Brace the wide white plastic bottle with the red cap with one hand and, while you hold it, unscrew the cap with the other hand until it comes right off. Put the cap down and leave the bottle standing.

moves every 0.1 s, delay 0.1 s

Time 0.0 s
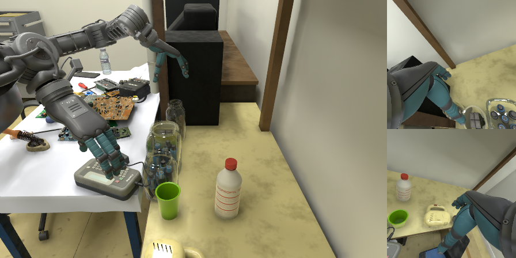C532 R449582358503600504584500445096t515488623i521606624m504606625r487607622e390538285 L476581471503600498408502461096t515512623i521394624m504394625r487393622e398557533

hold
B502500506
B508500521
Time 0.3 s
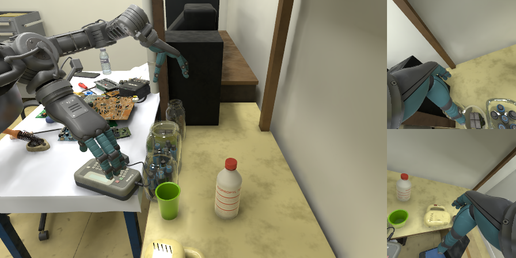C532 R449582358503600504584500445096t515488623i521606624m504606625r487607622e390538285 L476581471503600498408502461096t515512623i521394624m504394625r487393622e398557533

B515500537
B518500545
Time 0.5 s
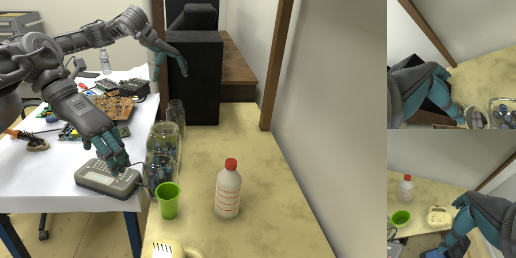C532 R452582361502600504585500448096t515488623i521606624m504606625r487607622e394538286 L475581476503600498409502458096t515512623i521394624m504394625r487393622e396557534

B515499539
B508499521
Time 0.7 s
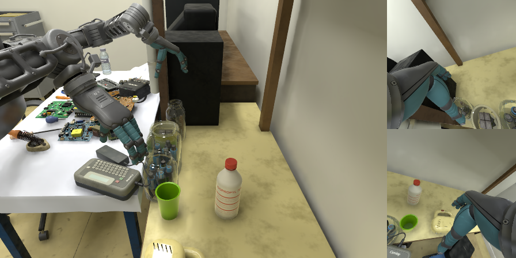C532 R460582370503600504589500454096t515488623i521606624m504606625r487607622e405538290 L475580486503600499412502452096t515512623i521394624m504394625r487393622e392557538

hold
hold
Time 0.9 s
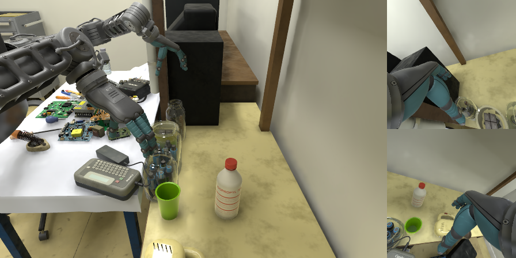C532 R462582373502600504590500456096t515488623i521606624m504606625r487607622e412538293 L475580489503600498413502450096t515512623i521394624m504394625r487393622e389557540

hold
hold
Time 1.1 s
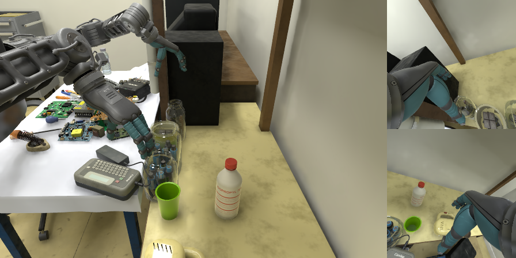C532 R461582372502600504590500456096t515488623i521606624m504606625r487607622e412538293 L474581488503600498413502450096t515512623i521394624m504394625r487393622e389557540

hold
hold
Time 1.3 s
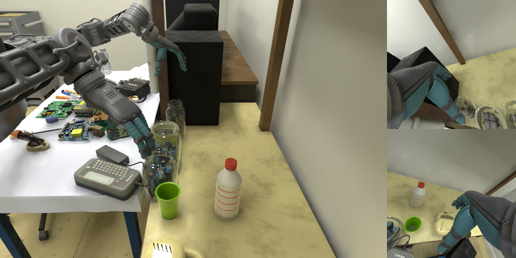C532 R461582372502600504590500456096t515488623i521606624m504606625r487607622e412538293 L475580488503600499413502450096t515512623i521394624m504394625r487393622e389557540

R506500502500501500500t500504501i500496501m500495500r500495500 L503503491498499498500
R514500505500502500500t500512501i500488501m500488500r500488500 L506506482496497497500
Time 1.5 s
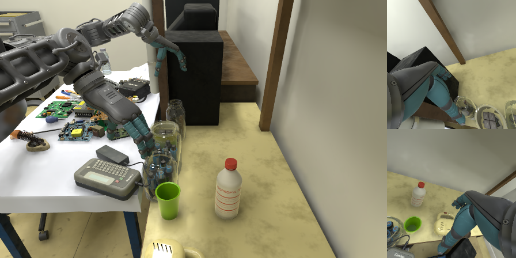C532 R461582372502600504590500456096t515488623i521606624m504606625r487607622e412538293 L475581488503600498413502450096t515512623i521394624m504394625r487393622e389557540

R523501508500503500500t500511501i500487501m500488500r500488500 L510510472494496495500
R528501509499503500500t500513500i500488500m500488500r500488500 L512512465493495494500
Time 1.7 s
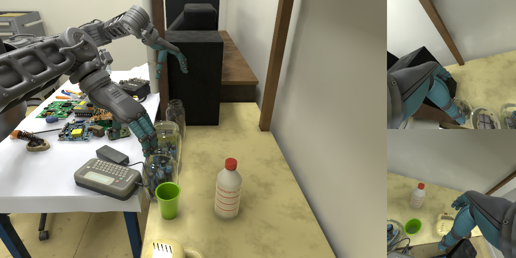C532 R465582373502600504589500454088t515495624i521597626m504598625r488599622e413537294 L476582483506600495415503448096t515512623i521394624m504394625r487393622e391558539

R532502511499504501500t500511500i500489500m500488500r500488500 L514515459492494492500
R535502512500504501500t500505500i500501500m500497500r500494500e518496523 L516517455491493491500e523509479
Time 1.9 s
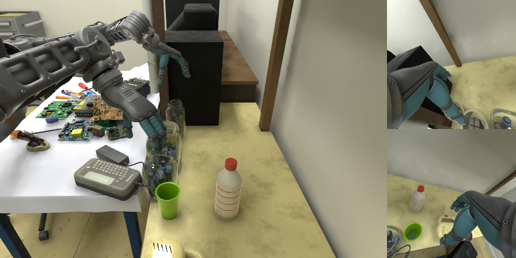C532 R471582375502600503588500452074t515502624i521590626m504592625r488592622e416537298 L479585476511599491417504445096t515512623i521394624m504394625r487393622e395560536

R537503513500504500500t500512500i500493500m500496500r500494500e518495526 L517519453491492491500e524510476
R537503513499505499500t500505500i500496500m500495500r500496500e517496525 L517519453490492491500e524512474
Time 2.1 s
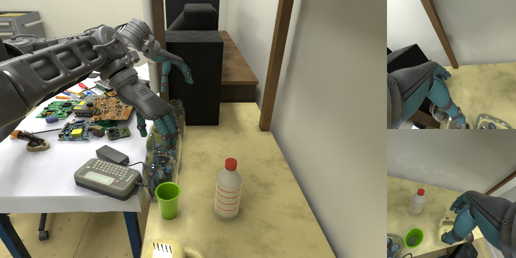C532 R478583378501600503586501449067t515506624i521589626m504588625r488587622e420536302 L483588466518597485420506440096t515512623i521394624m504394625r487393622e399562532

R537505512499505500500i500497500m500495500e518499527 L516520453490493491500e523515472
R537506512500505500500t500503500i500499500m500498500e517501527 L516521453490493491500e521516471
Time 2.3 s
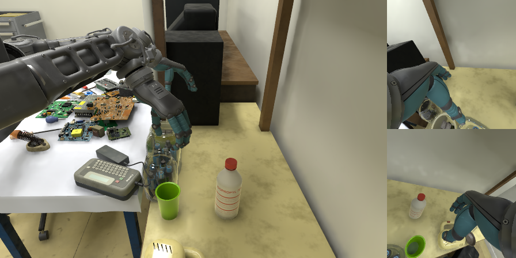C532 R486583380501600502584500446057t515512624i521584626m504585625r488584622e424535308 L487592456525595480424506435096t515512623i521394624m504394625r487393622e404564527

R537506513500504500500t501519497i500490499m500496499 L516522453491493491500e520518469
R536507512499504500500t500499500i500498500m500499500 L517522454490493491500e519519466
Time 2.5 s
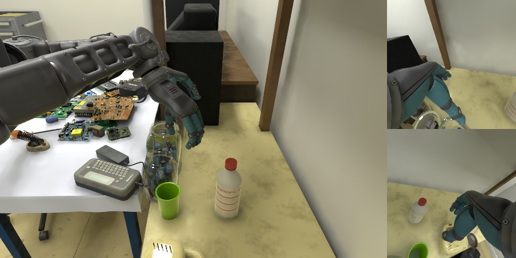C532 R493585383501600502582500443056t515513624i521584626m504584625r488583622e427535313 L490596447532591475428506431096t515512623i521394624m504394625r487393622e409567521

R536508512499505500500 L517523455490493491500e517519465
R536510513500505500500 L517525455490493491500e515519464
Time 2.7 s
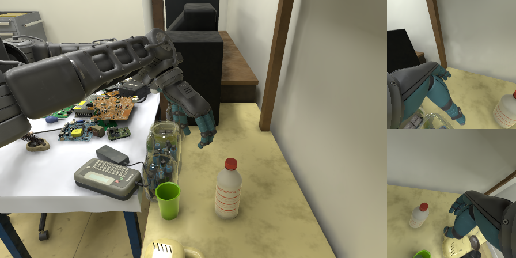C532 R500586385500600501581500441046t515520624i521579625m504582625r488583622e431536320 L494601437539587471432506427096t515512623i521394624m504394625r487393622e413571514

R536510513500505500500 L516526456491493490500e513520462
R535512512499504500500 L517527456491493490500e511521459
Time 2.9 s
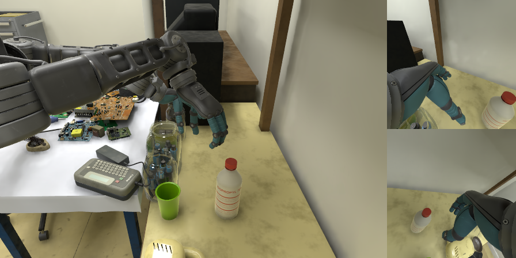C532 R508588388500600501578501438055t515512624i521582626m504582625r488583622e434537326 L498606428546583467436505423096t515512623i521394624m504394625r487393622e416575507

R534514512499504500500 L517529458490493491500e508521459
R532517511500504500500 L518531460490493491500e505521459
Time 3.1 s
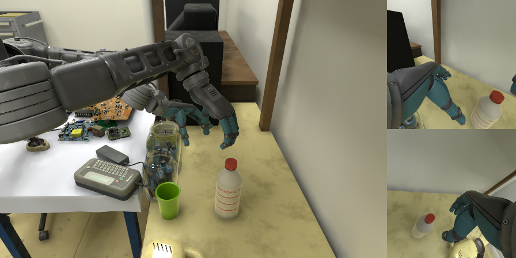C532 R515590391500600500577500436056t515512624i521582626m504582625r488583622e436539334 L502611419553577465440505420096t515512623i521394624m504394625r487393622e418579498

R528518509500504499500 L516530467491493492500e502520462
R522518507500504499500 L514528473493494493500e499518468
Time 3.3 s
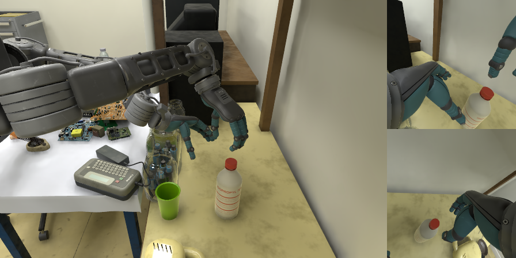C532 R521594393499600501575501434056t515512624i521582626m504582625r488583622e438542341 L505617411559571463445503417096t515512623i521394624m504394625r487393622e420583490

R513516505 L511523482495496495500e499513475
R507514503500502500500 L508518490496497496500
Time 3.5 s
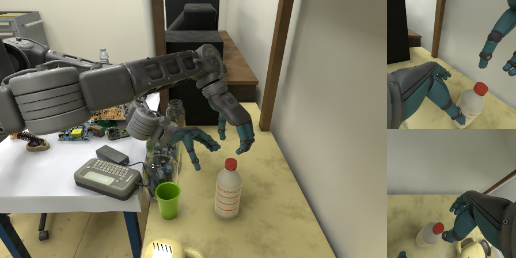C532 R525597394500600500573500431056t515512624i521582626m504582625r488583622e440545347 L508622406564567462448501415096t515512623i521394624m504394625r487393622e420587483

R503508501 L504509496
L501504499
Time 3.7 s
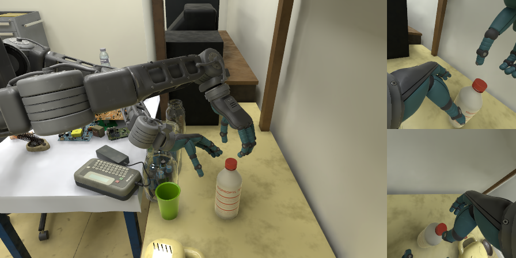C532 R526600394500600500572500431056t515512624i521582626m504582625r488583622e440547350 L510626404566565462450500414096t515512623i521394624m504394625r487393622e419589479

hold
hold
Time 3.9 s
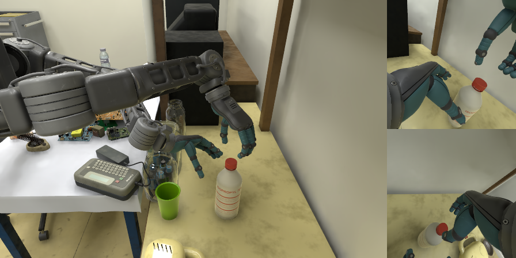C532 R526600395500600500572500431056t515512624i521582626m504582625r488583622e440548350 L510626404566564462450500414096t515512623i521394624m504394625r487393622e419589478

hold
R499500500499502500500 L503503497t500496501i500505501m500505500r500505500
R498501499499503500500 L507506494
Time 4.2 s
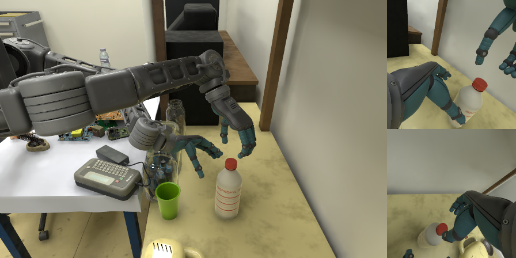C532 R526600395500600500572500431056t515512624i521582626m504582625r488583622e440547350 L510626404566564461450500414096t515512623i521394624m504394625r487393622e419589479

R498503499500505500500 L512510489m500505500r500505500
R498503498500507500500 L515512487t500494501i500503500m500500501
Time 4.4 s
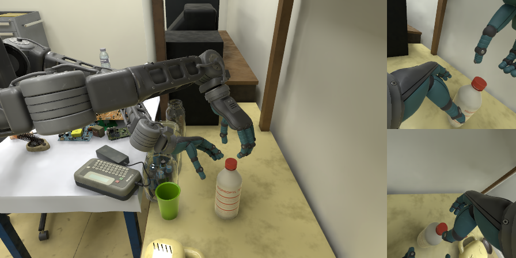C532 R526600395500600499571500429056t515512624i521582626m504582625r488583622e440548351 L511627403566564462450500414096t515509624i521399625m504397625r488397622e419590477

R497504499500508500500 L518514485t500499500i500501500m500501500
R497504499500509500500 L520515486
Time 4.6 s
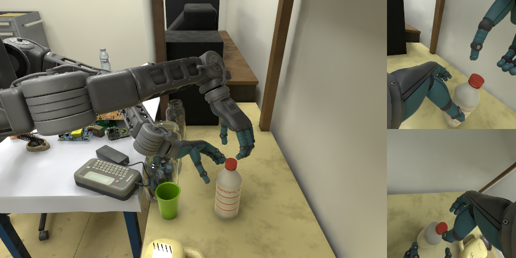C532 R526601394500600500567500426056t515512624i521582626m504582625r488583622e440548351 L514630401566564461450500414093t515507624i521400625m504399625r488399622e419590472

R497504499500508500500 L519514487i500499500
R498503499500507500500 L516512489i500499500
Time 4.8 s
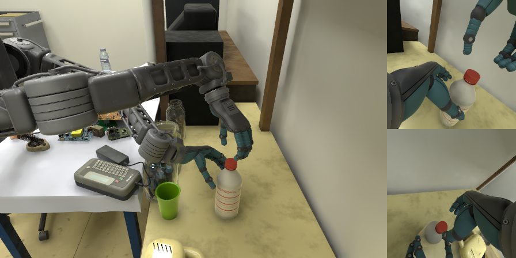C532 R525602394500600500563500422056t515512624i521582626m504582625r488583622e440549353 L518633398566565461450500414091t515506624i521401625m504399625r488399622e419591465

R498503499500505500500 L513509492
R498502500500504500500 L509506495
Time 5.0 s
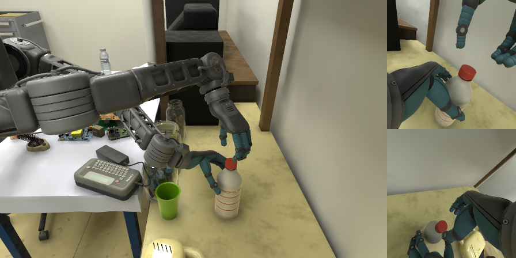C532 R525602394500600500559500419056t515512624i521582626m504582625r488583622e440549354 L522635395566565461450500414092t515507624i521400625m504400625r488399622e418591459

R499501500 L505503497
hold
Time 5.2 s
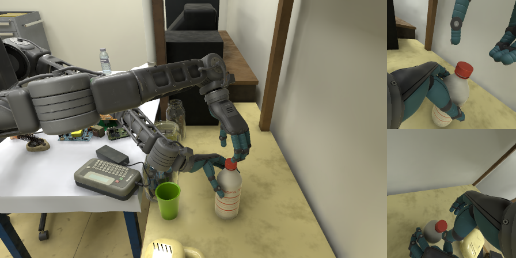C532 R524603393500600500556500417056t515512624i521582626m504582625r488583622e440550354 L524637394566565461449500414092t515507624i521400625m504400625r488399622e417590455

hold
hold
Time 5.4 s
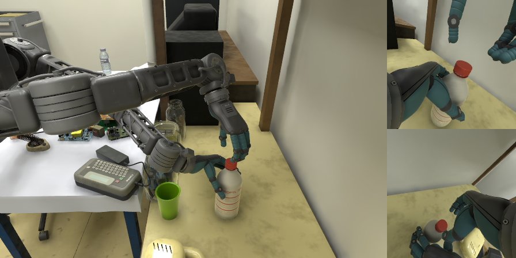C532 R524603393500600500556500417056t515512624i521582626m504582625r488583622e440550355 L524637394566565461450500414092t515507624i521400625m504400625r488399622e416590453

R500501500500502500500 L499500501t500494500i500505500m500505500r500505500
R500503500500504500500 L498500501
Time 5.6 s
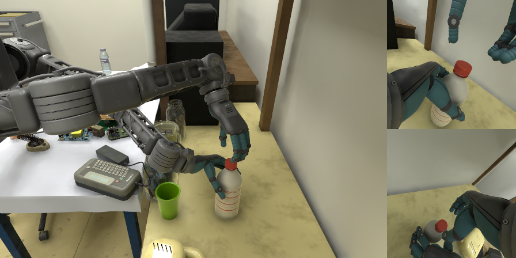C532 R524603393500600500556500417056t515512624i521582626m504582625r488583622e440550355 L524637394566565461450500414092t515507624i521400625m504400625r488399622e416590453

R500505501500506500500 Lt500494500i500505500m500505500r500505500
R500506500499507500500 Lt500495500i500505500m500505500r500505500
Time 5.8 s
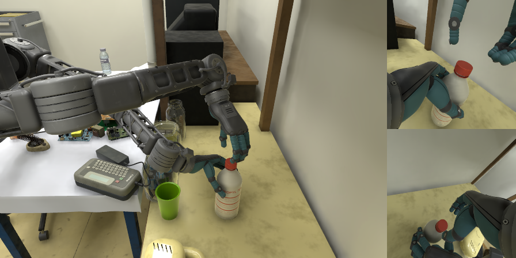C532 R524604394500600500553500415056t515512624i521582626m504582625r488583622e440550356 L523637394566565462450500414083t515502624i521404625m504404625r488403622e417590454

R500508500499508500500 Lt499494500i500505500m500505500r500505500
R500509500500509500500 Lt500494500i500505500m500505500r500505500
